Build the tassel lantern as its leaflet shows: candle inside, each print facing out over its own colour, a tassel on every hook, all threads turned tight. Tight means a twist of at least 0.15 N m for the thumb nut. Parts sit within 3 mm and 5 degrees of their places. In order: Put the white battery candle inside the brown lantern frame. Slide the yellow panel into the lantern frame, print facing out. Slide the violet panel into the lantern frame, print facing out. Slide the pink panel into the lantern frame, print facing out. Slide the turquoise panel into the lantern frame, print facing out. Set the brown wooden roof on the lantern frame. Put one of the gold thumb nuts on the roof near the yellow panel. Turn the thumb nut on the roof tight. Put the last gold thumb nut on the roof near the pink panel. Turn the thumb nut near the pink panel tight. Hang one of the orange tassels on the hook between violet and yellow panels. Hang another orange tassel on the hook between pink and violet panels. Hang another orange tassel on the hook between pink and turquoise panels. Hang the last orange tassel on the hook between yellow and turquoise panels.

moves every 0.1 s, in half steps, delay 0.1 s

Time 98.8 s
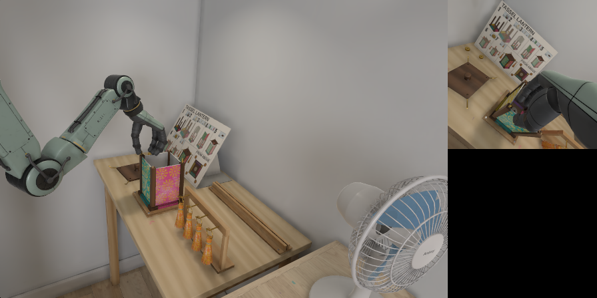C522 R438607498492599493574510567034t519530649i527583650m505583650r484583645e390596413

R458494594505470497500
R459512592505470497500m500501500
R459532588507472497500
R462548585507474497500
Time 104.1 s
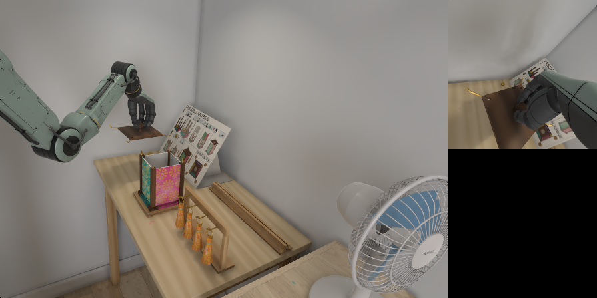C522 R423600538500600501530499595017t520539648i527575650m505575650r484571645e393584436

R563486412
R563492412498504502500
R563498412498506502500
R563506412498506500500
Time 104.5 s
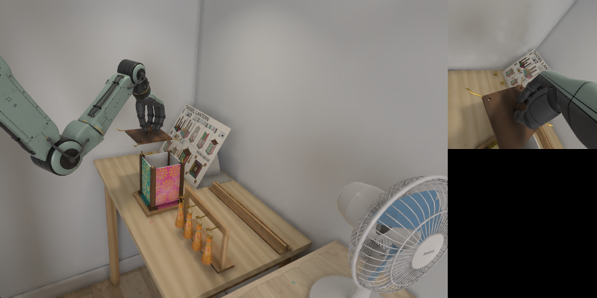C522 R436596519500600501533499594017t520539648i527575650m505575650r484571645e398588427

R560512416498506500500
R555514423
R541514441498502500500
R527510462
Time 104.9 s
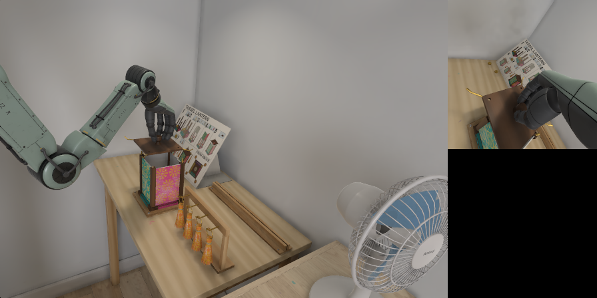C522 R449598501500600501536499593017t520539648i527575650m505575650r484571645e400592416

R513504482
hold
R500500500
hold
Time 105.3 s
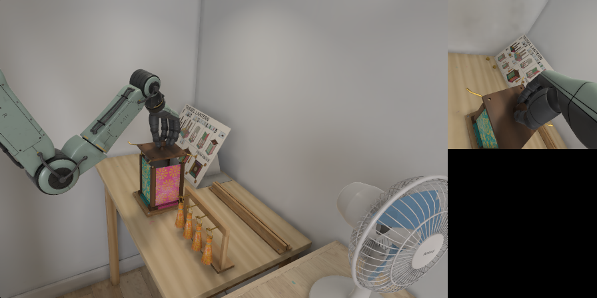C522 R453599496500600500537500593017t520539648i527575650m505575650r484571645e401593414

hold
R500502500
R498508500500502498500
R498510500
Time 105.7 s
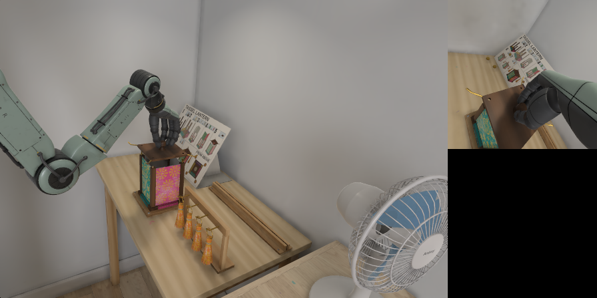C522 R453600496500600500537500593017t520539648i527575650m505575650r484571645e401593414

R498510498498500498500
R498510498
R498510500
R500508500
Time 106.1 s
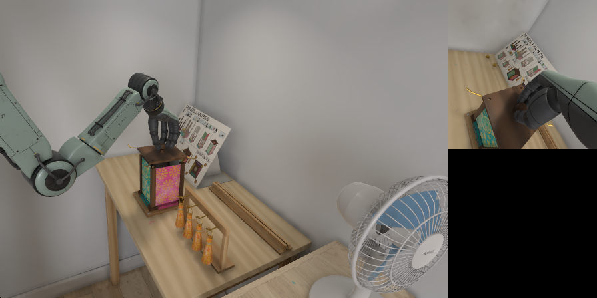C522 R453603496502600499538500593017t520539648i527575650m505575650r484571645e399594412

R500508500
R500510500
R500510500
R500508498
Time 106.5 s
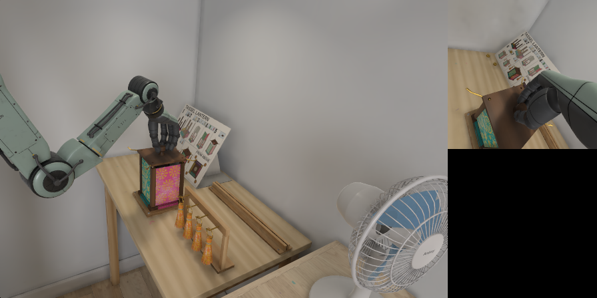C522 R453605496502600499538500593017t520539648i527575650m505575650r484571645e399594412

R500508498
R500510500
R500510500
hold
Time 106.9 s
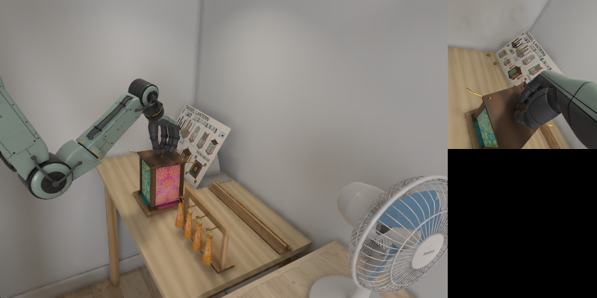C522 R453607496502600499538500593017t520539648i527575650m505575650r484571645e398595411

hold
R500502500t500509497i500494498m500497499
Rt500503499i500498499m500499499
Rt500499500i500501500m500501500
R500500500r500501500
Rt500499500i500501500m500501500r500502500
Rt500499500i500501500m500501500
Rt500497500i500503500m500503500r500504500
Rt500494500i500505500m500505500r500507500
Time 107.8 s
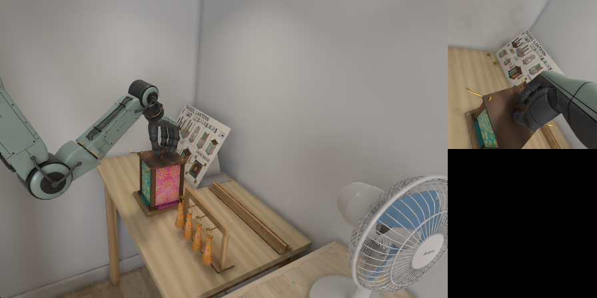C522 R453607496502600499538500593021t519537648i528577650m505577650r484572645e398595410

Rr500509500
Ri500502500m500502500
hold
hold
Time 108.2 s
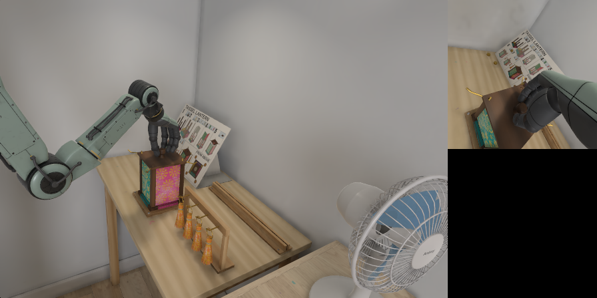C522 R453607496502600499538500593031t519531648i528582650m505582650r484581645e398595410

R500484500t500498500i500502500m500502500r500502500
R500468500r500502500
R500464500r500502500
R500470500
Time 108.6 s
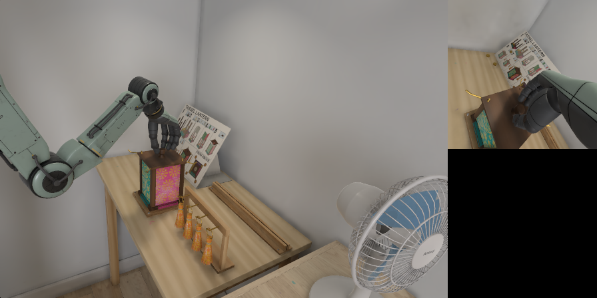C522 R453604496502600499538500593034t519530648i528583650m505583650r484583645e399594412

R500482500
hold
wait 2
Rt500495502i499506502m500496498r500499500
Rt500482503i497519503m501480484r500487494
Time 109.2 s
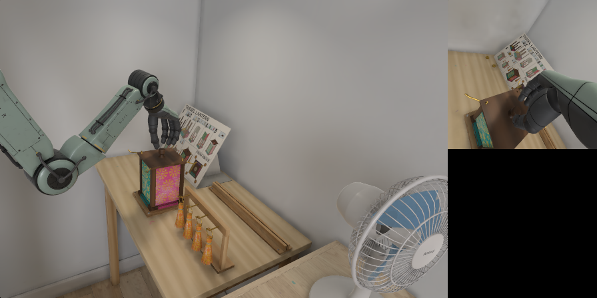C522 R453600496502600499538500593035t519529648i528584650m505584650r484584645e400593413

Rt500469501i494531501m502472464r501469472
Rt501466498i494530498m502477453r503465447
Rt501474496i495522495m502490460r500478449
Rm501497481r501496465
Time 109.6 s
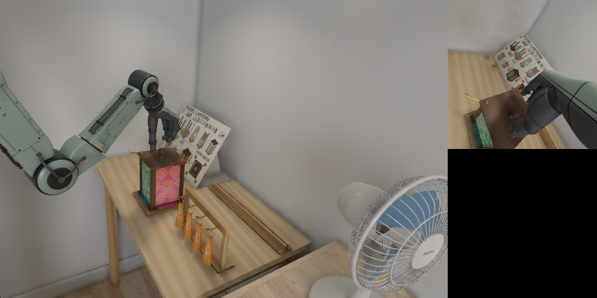C522 R453600496502600499538500593065t519500650i522614652m507555614r485553616e400593413

Ri499505498m501498492r501500488
Rm500499495r501501494
hold
Rr500501497
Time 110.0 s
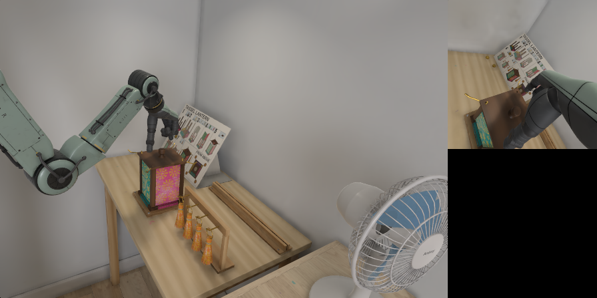C522 R453600496502600499538500593083t520487647i520625648m508552592r486547583e400593413

hold
hold
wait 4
B500500505
B501500515
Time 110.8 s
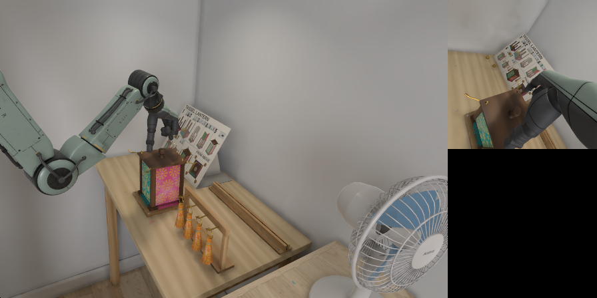C522 R453600496502600499538500593083t520487647i520625648m508552590r486548580e400593413

B501500527
R498500502 B501500536
B501500544
B502500552
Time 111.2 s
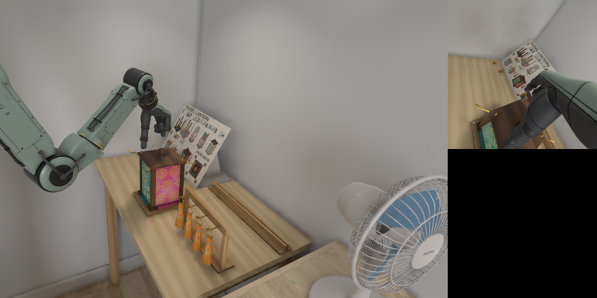C522 R443600504502600499529500596083t520487647i520625648m508552590r486548580e398593417

B502500557
R500500500 B502500561
B502500562
B502500562
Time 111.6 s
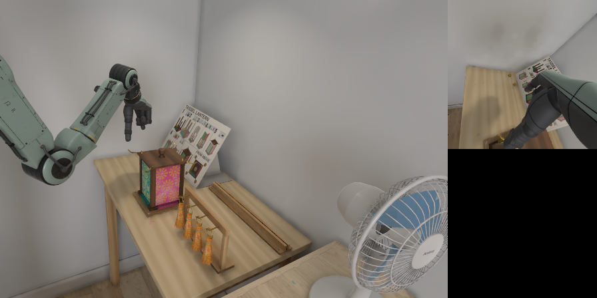C522 R422600518502600500512500599083t520487647i520625648m508552590r486548580e393593424

B501500561
B501500557
B502500551
B502500544
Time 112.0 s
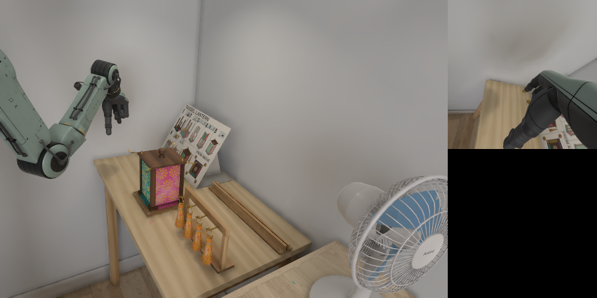C522 R397600528502600500494500600083t520487647i520625648m508552590r486548580e386593430

B501500535
B501500525
R500498498 B500500515
R502500498
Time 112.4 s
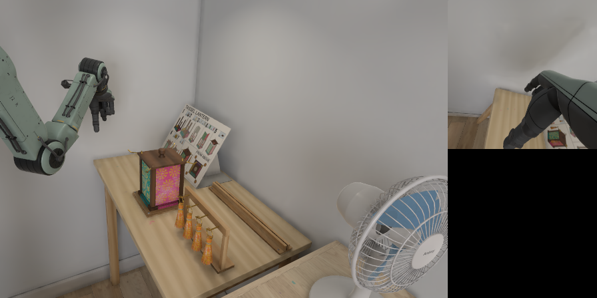C522 R384600532502600500484500599083t520487647i520625648m508552590r486548580e382593434

hold
R502500498
hold
hold
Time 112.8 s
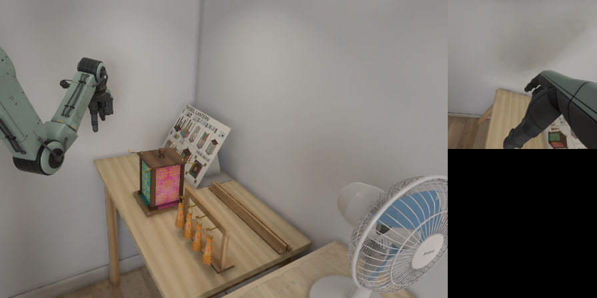C522 R383600531502600500484500599083t520487647i520625648m508552590r486548580e381593434

hold
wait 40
R504500503t500503501i500498501
R516502515500498498500t500509502i500489502
R529506530502496498500t500512502i500486502
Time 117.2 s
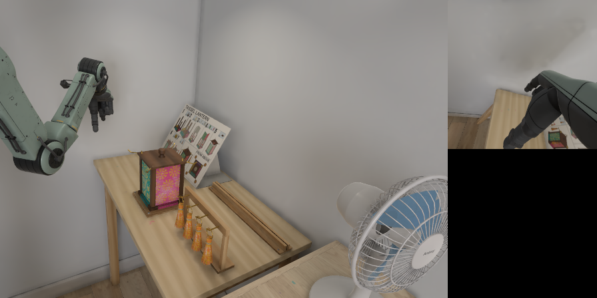C522 R384600532502600500484500599082t520487647i520625648m508552590r486548580e381593434

R545508545502494498500t500513501i500486501
R557510555503494496500t500511500i500489500
R560510560503494496500t500509499i500490498
R560512560503492496500t500508499i500489492
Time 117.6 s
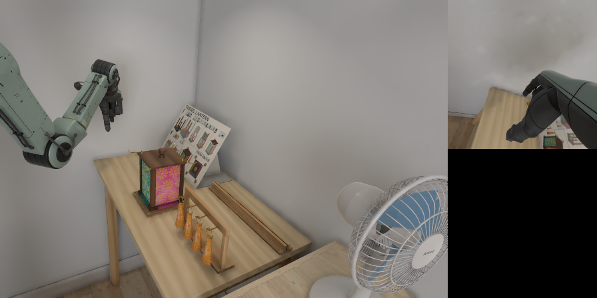C522 R393602541504600501480499598059t520502649i520608650m508552590r486548580e386590440

R560510560505492497500t500508496i501490487
R560510560505494497500t500509490i502491484
R562510560505494495500t501511483i502491488
R560512560505492495500t502509484i502491494
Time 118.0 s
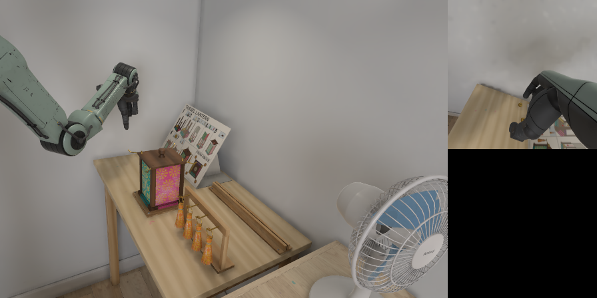C522 R406604554506600503474499597040t520514645i521593637m508552590r486548580e392583450

R560512560505492497500t501509490i500496498
R560510560505492497500t500505496i500497500
R561510558505494495500t500503499i500497500
R557510557505494495500
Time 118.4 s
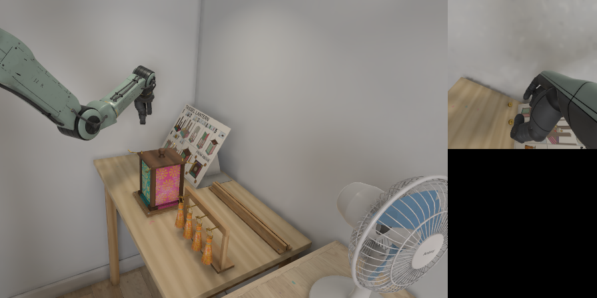C522 R419607567508600505468498595024t522525629i522585631m508552590r486548580e400573460

R551508552505494497500
R546506547505494497500t500504500
R541506540503496496500t500502499i500498499
R535506533503496496500t500501500i500500499
